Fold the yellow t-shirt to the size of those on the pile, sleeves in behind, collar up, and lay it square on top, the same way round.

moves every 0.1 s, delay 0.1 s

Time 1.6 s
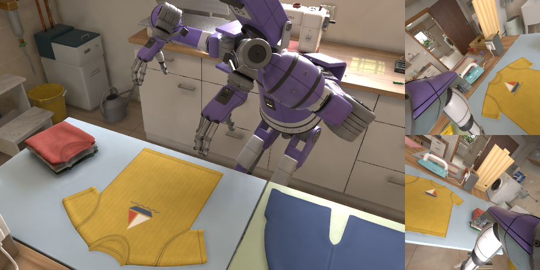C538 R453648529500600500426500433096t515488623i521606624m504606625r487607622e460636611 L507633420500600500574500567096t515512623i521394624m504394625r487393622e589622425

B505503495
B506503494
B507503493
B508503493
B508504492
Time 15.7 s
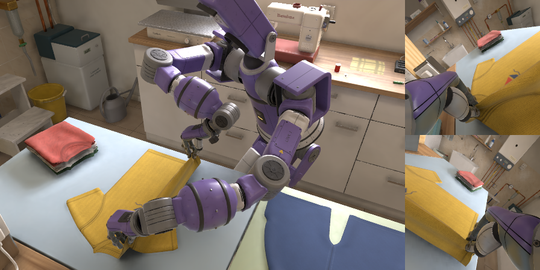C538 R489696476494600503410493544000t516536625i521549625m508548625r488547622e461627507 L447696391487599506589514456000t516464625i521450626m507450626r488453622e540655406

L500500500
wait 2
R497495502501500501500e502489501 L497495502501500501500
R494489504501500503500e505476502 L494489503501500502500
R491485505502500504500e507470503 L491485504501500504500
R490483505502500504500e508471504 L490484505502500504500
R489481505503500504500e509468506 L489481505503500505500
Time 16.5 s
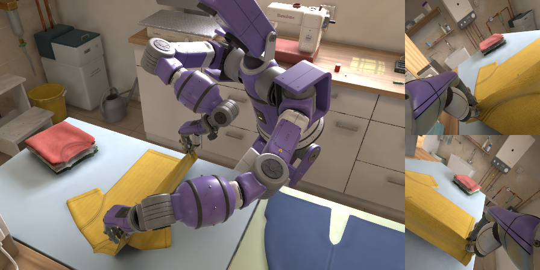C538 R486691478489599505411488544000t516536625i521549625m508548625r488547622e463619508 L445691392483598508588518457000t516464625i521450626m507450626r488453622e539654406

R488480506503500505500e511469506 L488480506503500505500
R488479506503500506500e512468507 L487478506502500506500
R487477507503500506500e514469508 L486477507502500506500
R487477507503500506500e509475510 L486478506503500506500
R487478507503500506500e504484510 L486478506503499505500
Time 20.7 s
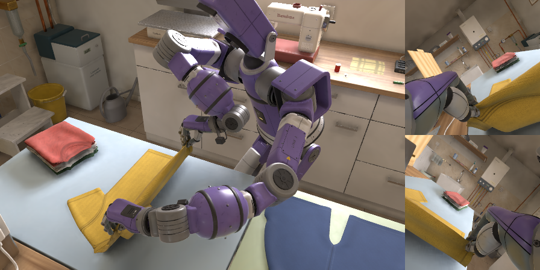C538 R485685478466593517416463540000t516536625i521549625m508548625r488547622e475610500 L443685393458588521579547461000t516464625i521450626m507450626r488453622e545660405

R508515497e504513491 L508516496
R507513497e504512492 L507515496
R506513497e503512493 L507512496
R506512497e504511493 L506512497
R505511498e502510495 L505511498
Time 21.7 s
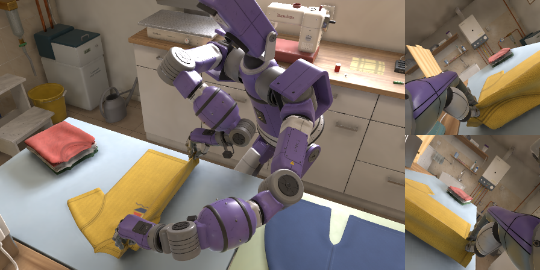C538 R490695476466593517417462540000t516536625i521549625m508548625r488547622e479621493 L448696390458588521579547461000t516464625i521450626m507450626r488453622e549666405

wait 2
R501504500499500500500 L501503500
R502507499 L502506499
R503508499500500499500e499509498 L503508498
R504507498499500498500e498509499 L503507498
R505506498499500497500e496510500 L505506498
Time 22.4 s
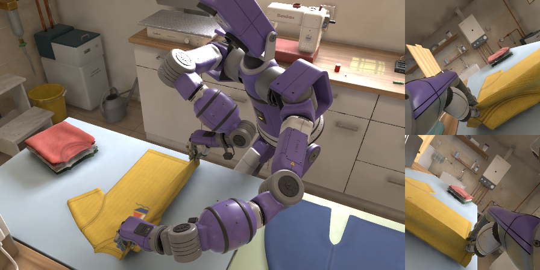C538 R491698475467593516416463541000t516536625i521549625m508548625r488547622e479623492 L449698390458588521580547461000t516464625i521450626m507450626r488453622e550666405

R507505497498500496500e497509500 L508506496
R509504496498500496500e497507500 L510504494
R510504496498500495500e498508500 L512506495
R510503495498500496500e500506499 L512504494
R510505495498500496500e501508498 L511506495
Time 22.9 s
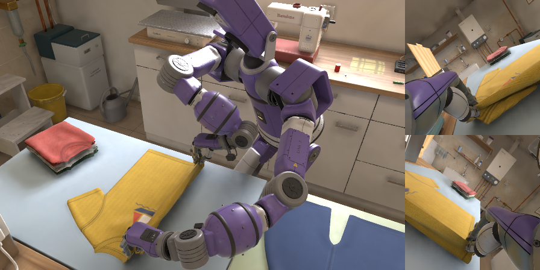C538 R495700473474596513414471542000t516536625i521549625m508548625r488547622e477627492 L454700388458588521579547461000t516464625i521450626m507450626r488453622e553668405

R510505495498500497500e502510497 L510505495
R511505495498500497500 L511505495
R511506495499500497500 L511506495
R511506495499500497500 L511505494
R510506495499500498500e503510497 L510506495
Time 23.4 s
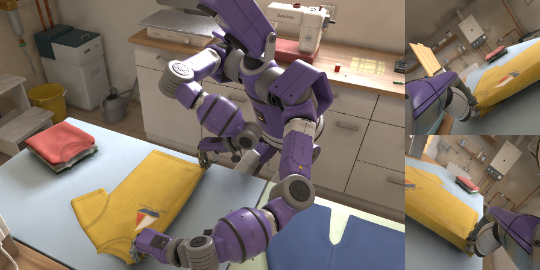C538 R501703471479597510412477543000t516536625i521549625m508548625r488547622e478631491 L459703385458588521579547461000t516464625i521450626m507450626r488453622e557669404

R509505496499500498500 L509506495
R508505496499500498500 L508505496
R508505496499500498500 L508505496
R507504497499500498500 L507504497
R506504498e501507499 L506504497
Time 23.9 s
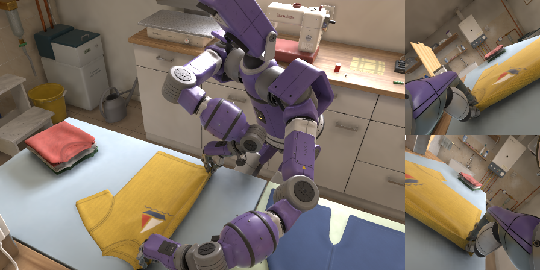C538 R506706468483598508412481543000t516536625i521549625m508548625r488547622e480635489 L464706383458588521579547461000t516464625i521450626m507450626r488453622e560670404

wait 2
L500500500
hold
Rt504538480 Lt504461480i497524488r500499500
R500500499499500499500t502525489i498489495m497499498r499508501 L500500500499500499500t502473488i498513494m498503496r499492501
Rt500499498i500511500m497517501r499520501 L501499500498500497500t500499497i500488501m498485500r499478501
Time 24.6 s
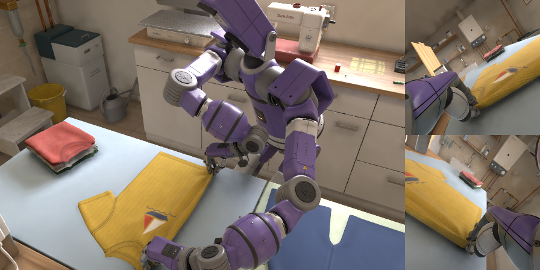C538 R507707468484598508412482543000t516536625i521549625m508548625r488547622e481637489 L466707382458588521580547461000t516464625i521449626m507450626r488453622e561670404

R500500499500500499500t500479500i500527500m497529501r499529500 L501499501498500495500t499519500i500477501m498472500r498468501
R500500499500500499500t500474500i500528499r500521500 L501499501497500494500t500525500i502473499m499475500r500478500
R500499499499500499500i500522499m499516499r501510499 L501499501497500493500i501479499r501491498
R501499499499500499500t500492500i500508500r501506499 L501499501497500493500i500491499m500494500r502496498
Rm500503500 L500500501497500493500t500507500m500498500r501497499
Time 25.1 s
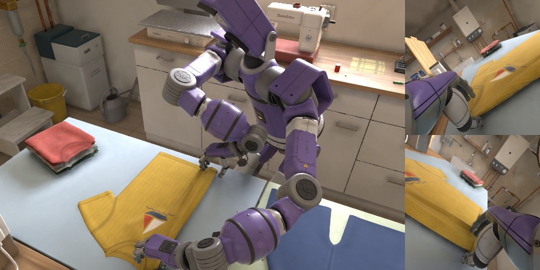C538 R507707467486599506411485543050t515514624i521580625m504578625r487575622e480637489 L466706382467593516584536459047t515483624i521421626m504422625r487424622e561668403

R501499499500500498500 L500499500497500494500t500505500
R501498499499500498500t500501500i500499500 L500497500497500494500t500504500
R500496500499500498500 L500495500497500494500t500499500
R501493500499500498500 L500493500497500494500
R501489500499500498500 L500490500498500495500t500497500
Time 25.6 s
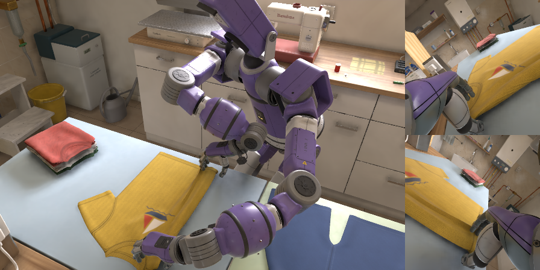C538 R508705467489599505411488544051t515514624i521579625m504580625r487579622e479636490 L467705382478597511587524458053t515488624i521420626m504421625r488421621e559664402

R500485500499500498500 L500485500498500496500
R499481500499500498500 L499480500498500496500
R497476501e494483506 L497475502498500496500
R494472504e494476507 L494472503498500496500
R488472506 L490469505498500496500
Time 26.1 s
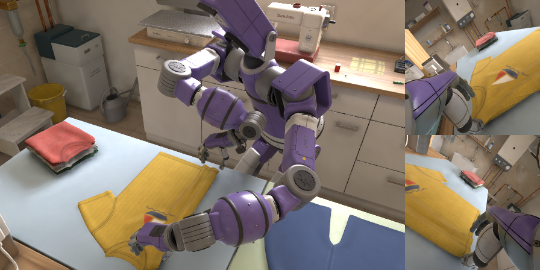C538 R507696467492600504410491544051t515514624i521579625m504580625r487579622e477631492 L466696382486599507589516457051t515486624i521420626m504421625r488421621e558659401

R484474507e489473515 L486468506498500495500
R481477509e487478517 L484471508498500495500
R480480510e486481519 L484475508498500496500e480481503
R481487509 L486482507498500497500
R484492507 L488488506498500498500
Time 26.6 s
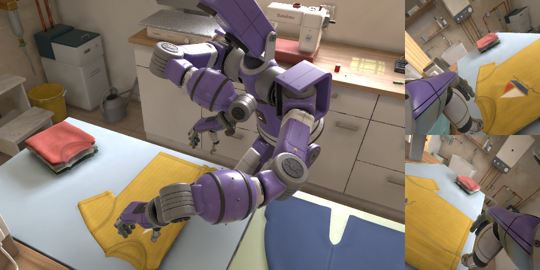C538 R498683471492600503410491544051t515514624i521579625m504580625r487579622e470619500 L460681386493600504590507457051t515486624i521420626m504420625r488421621e549650401

R490497505 L493496503
hold
L500500500500500500500
hold
hold
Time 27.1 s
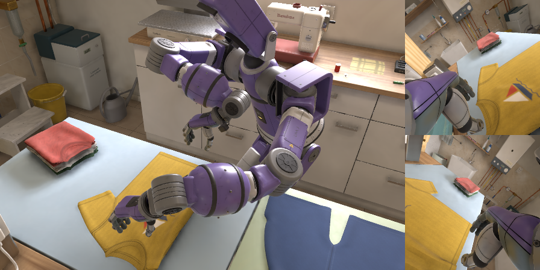C538 R495682473492600504410491544051t515514624i521579625m504580625r487579622e467617504 L457679387495600502590505456051t515486624i521420626m504420625r488421621e545647403

L500500500 B503496500
B507488500
B513480500
B517474500
B520469500
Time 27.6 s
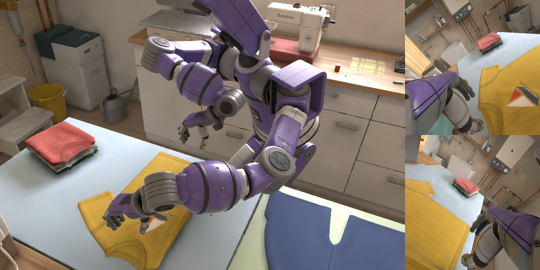C538 R489682476492600504411491544051t515514624i521579625m504580625r487579622e463617506 L451679389495600502590506456051t515486624i521420626m504420625r488421621e540647405

B521467500
B520469500
B519472500
B515477500
B510484500
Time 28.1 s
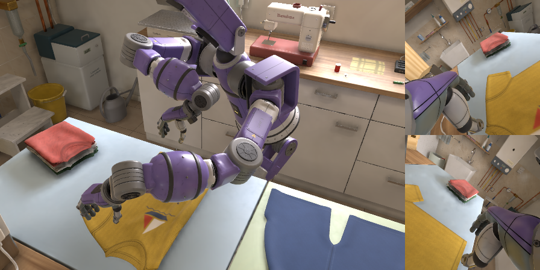C538 R471682484492600504410491544051t515514624i521579625m504580625r487579622e445617514 L433679397495600502590505456051t515486624i521420626m504420625r488421621e523647412

B505492500
hold
hold
hold
hold
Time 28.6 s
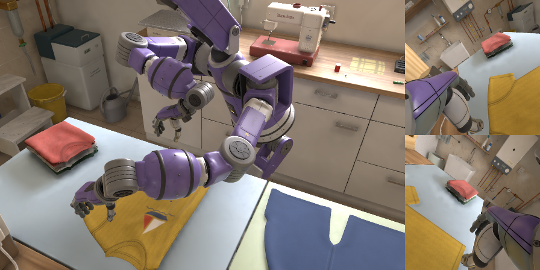C538 R469682485492600504410491544051t515514624i521579625m504580625r487579622e440617516 L431679399495600502590505456051t515486624i521420626m504420625r488421621e518647415

hold
hold
hold
R501506500 L500507501
R502512500500500499500 L500514502
R503518500499500498500 L501520503500500499500
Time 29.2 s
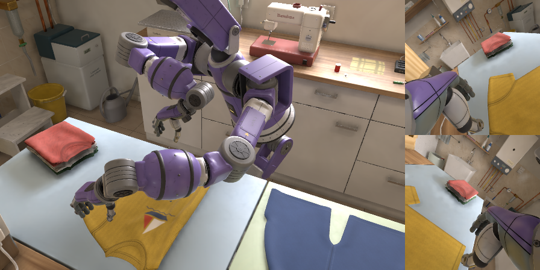C538 R468683485492600504411491544051t515514624i521579625m504580625r487579622e440617516 L430680399495600502590505456051t515486624i521420626m504420625r488421621e518647414

R504520500499500498500 L502523503
R504522499499500498500e497520496 L502526503499500499500
R504523499499500498500e496528496 L501527503499500499500e503507499
R504523500499500498500e496526497 L500526504500500499500e502510501
R504521500499500498500e496524499 L501524504500500499500
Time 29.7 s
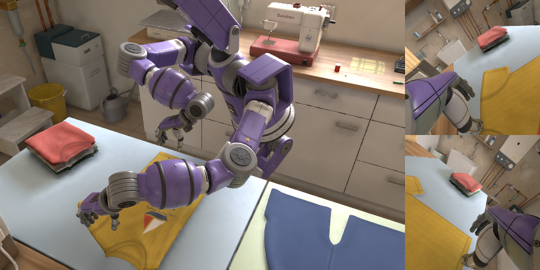C538 R470693485495600502410495544051t515514624i521579625m504580625r487579622e439627514 L431692400497600501590503456051t515486624i521420626m504420625r488421621e520652414

R504518499e499522498 L501521504
R503515500499500499500e498519500 L501518502
R501509500 L500510501
L501504501500500499500
hold
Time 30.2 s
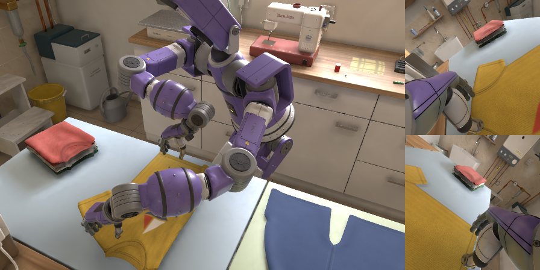C538 R472702484498600501410498544051t515514624i521579625m504580625r487579622e439637513 L431702402498600501590503456051t515486624i521420626m504420625r488421621e521657415

L500499500
R500501500 L500501500
R501507500 L500507501
R501513501e499513500 L501513501
R500513501e499517501 L500514501
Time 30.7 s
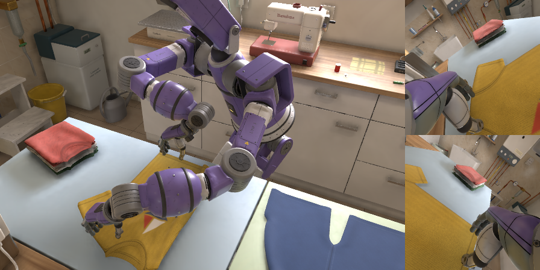C538 R472703484498600501410498544051t515514624i521579625m504580625r487579622e439637513 L432703402498600501590502456051t515486624i521420626m504420625r488421621e521657415

R500511500e499514501 L500512500
R500508500 L500508500
R500507500 L501506500
R500503500 L500503500
hold
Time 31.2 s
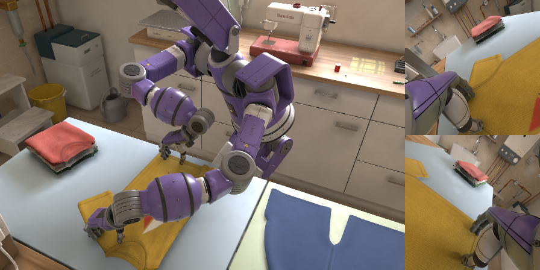C538 R472709485498600501410498544051t515514624i521579625m504580625r487579622e439643513 L432709402498600501590502456051t515486624i521420626m504420625r488421621e521660416

R500502500
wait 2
Rm500499500
Rt500503500i500497500m500497500r500497500 Lt500497501i500503500m500503500r500503500
R501501500t500505500i500495500m500495500r500495500 L501501499t500495500i500505500m500505500r500505500
R502501500i500495500m500495500r500495500 L502501499i500505500m500505500
R502502499t500505500i500495500m500495500r500495500 L502502499t500495500i500505500m500505500r500505500
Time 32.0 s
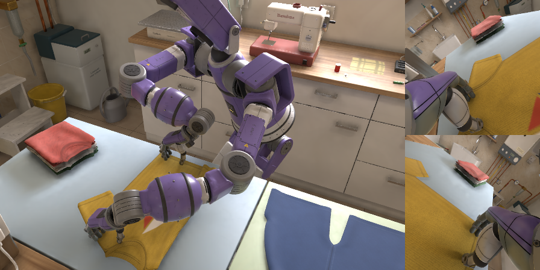C538 R473709485498600500410498544045t515516624i521576625m504576625r487576622e439643513 L432709402499600501590502456045t515484624i521424626m504424625r488424622e521660416

R502501499t500504500i500495500m500495500r500495500 L502502499t500496500i500506500m500505500r500505500
R502501499t500504500i500495500m500495500r500495500 L502502499t500496500i500506500m500505500r500505500
R502502499t500504500i500494500m500495500r500495500 L502502499t500496500i500506500m500505500r500505500
R502502499t500504500i500494500m500495500r500495500 L502502499t500496500i500506500m500505500r500505500
R502501499t500504500i500494500m500495500r500495500 L502502499t500496500i500506500m500505500r500505500
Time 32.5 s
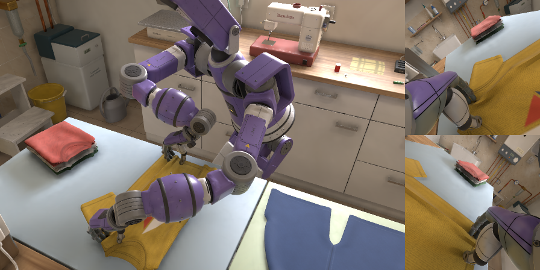C538 R474709484498600500410498544032t515521624i521568626m504569625r487568622e439643512 L433709402498600501590502456032t515479624i521432626m504432625r488431622e522660416

R502501499t500504500i500494500m500495500r500495500 L502502498t500495500i500506500m500505500r500505500
R502502499t500504500i500494500m500495500r500495500 L503502498t500495500i500506500m500505500r500505500
R502502499t500504500i500494500m500495500r500495500 L503502499t500495500i500506500m500505500r500505500
R502501499t500504500i500494500m500495500r500495500 L502502499t500495500i500507500m500505500r500505500
R502502499t500505500i500494500m500495500r500494500 L502502499t500495500i500507500m500505500r500505500
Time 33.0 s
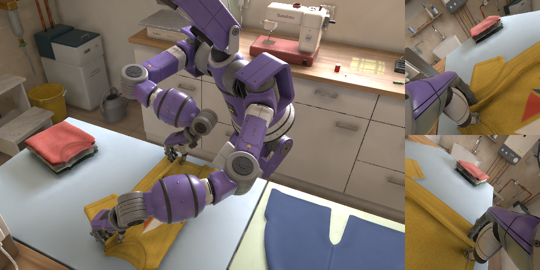C538 R475709483498600501410498544019t515526624i521560626m504561625r487561622e440644511 L434709401498600501590502456018t515473624i521441626m504439625r488439622e523660415

R502502499t500505500i500493499m500495500r500494500 L503502499t500495500i500507499m500505500r500505500
R503502499t500505500i500493499m500495500r500494500 L503502498t500494500i500507499m500505500r500505500
R503502498t500505500i500493499m500495500r500494500 L502502498t500494500i500507499m500505500r500505500
R503502498t500505500m500495500r500494500 L502502499t500494500m500505500r500505500
Rt500505500i500494499m500495500r500494500 L502502499t500493500m500505500r500505500
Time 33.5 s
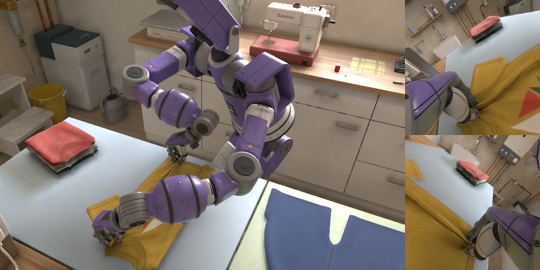C538 R476709483498600501410498544005t515533624i521552626m504553626r487551622e441644510 L435709401498600501590502456004t515467625i521449626m504447626r488447622e524660415

Rt500506500m500494500 L502502499t500496499i500503499m500506499r500505500
R501502500t500507500 Lt501489497i500507498m500503498
Rt501511497i499494498m500496498 Lt503474490i498515494m500508496
Rt502526490i498486494m501492495 Lt505461482i497522489m501511494
Rt505539481i497479489m501487493 Lt506459479i498525487m501513493
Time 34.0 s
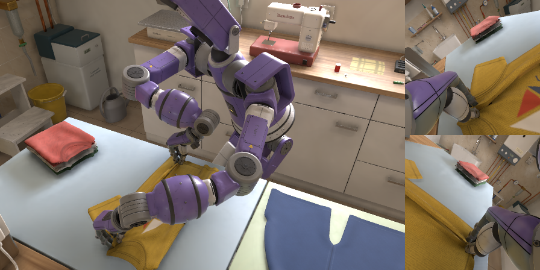C538 R477709483498600501410498544000t515534625i521549625m504550626r487547622e442644510 L436709400498600501590502456001t514465625i518450625m503449626r488453622e525660415

Rt506541479i498476488m501486493
hold
hold
Rm500487492 Lm496512493
R500502500 L500502500
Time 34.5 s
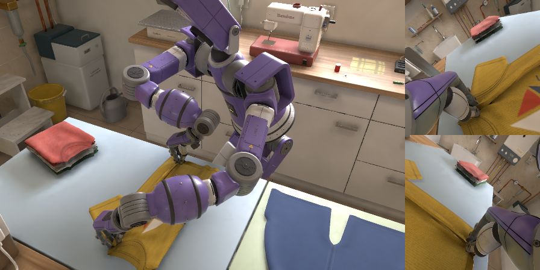C538 R477709483498600501410498544000t515536625i521548625m505549626r487547622e442644510 L436709400498600501590502456000t516464625i521450626m508449626r488453622e525660415

R501499499500500499500t505540479 L501499499500500499500m498513493
R503496499500500498500 L502496498499500498500
R504493499499500497500 L503493498498500498500m502510494
R504490499498500497500 L504491498498500497500t504460479
R504489498498500497500 L506489497498500497500
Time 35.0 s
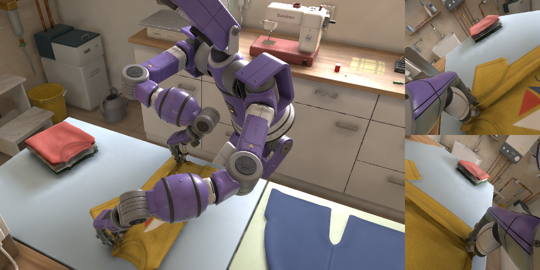C538 R478706482501600500410501544000t515536625i521549625m505548626r487547622e442643510 L437707400501600499590499456000t516464625i521449626m502453624r488453622e525659414

R505489498498499497500 L506487497498499497500
R506489498497499496500 L508486496498499496500
R506490499497499496500 L509485496497499496500
R505490499497499495500 L510482496496499496500
R505490499496498495500 L512481495496499495500
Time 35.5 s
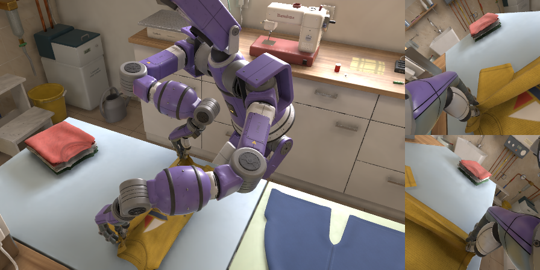C538 R481701481507600495410509542000t515536625i521548625m505548626r487547622e440641511 L441699398507600495590491458000t516463625i521449626m502453624r488453622e526655413

R506491500494497495500 L514479495495497495500
R506492499493496495500e494487506 L517477495494496496500
R506492500492496495500e494480507 L519475496493495497500e518484494
R506493501492495495500e494485508 L520475496493495497500
R506493501493495495500 L519476497493495496500
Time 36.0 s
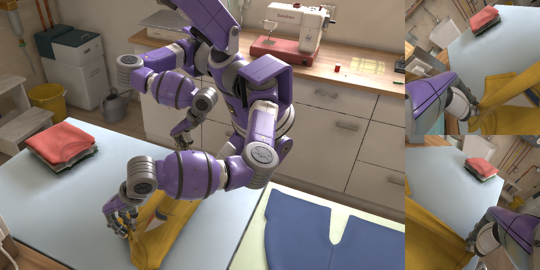C538 R484696480517597483409522535000t515536625i521548625m505548626r487546622e437636514 L450687395515598485592481466000t516463625i522448626m502453624r488453622e533648410

R505494500493495495500 L518478497493495496500
R505494500493495495500e493495509 L517479498494496497500
R504495500494495496500e494493508 L517480498494496497500
R504495500494495497500e494489508 L516481499495496497500
R503496501495495497500e495490508 L515483499495496497500
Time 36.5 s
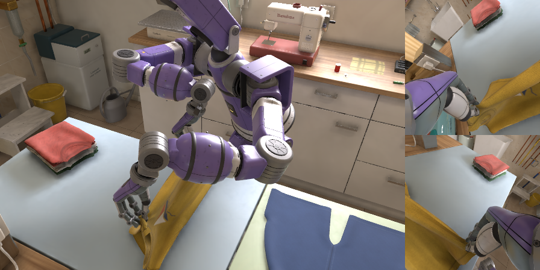C538 R487693480526593474408532523000t515536625i521548625m505548626r487546622e434632519 L460676393522594475593472476000t516462625i522448626m502452624r488453622e540642409

R503496500495496497500e494493508 L514483500496496498500
R503498500496497497500 L513487500496496498500
R502498501497497497500 L511489500497497498500
R502497500497497498500 L509490500497497498500
L505494500
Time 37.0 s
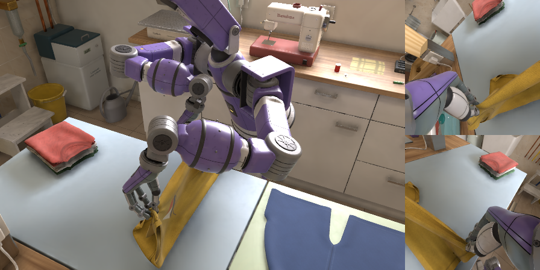C538 R489691480533589469409539514000t515536625i521548625m505548626r487546622e431630522 L467669393527591470593468484000t515462625i522448626m502452624r488453622e544639409

hold
L500500500m503509495
hold
hold
hold
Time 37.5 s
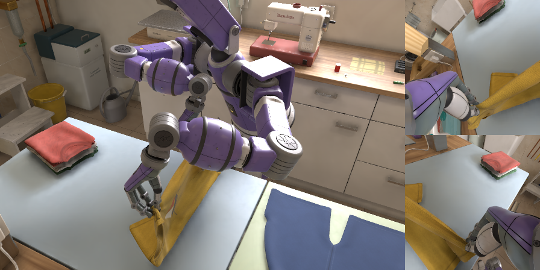C538 R489691480534589468409539513000t515536625i521548625m505548626r487546622e431630523 L468668393528591469593467486000t516462625i522448626m504452625r488453622e545638409

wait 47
R500500500500499500500 L504499499500499500500
R501500500500498500500 L507499498
R502500499500497500500 L509499498500498501500
R502500499 L508500498500498500500
R502500499500498500500 L507500498500498500500
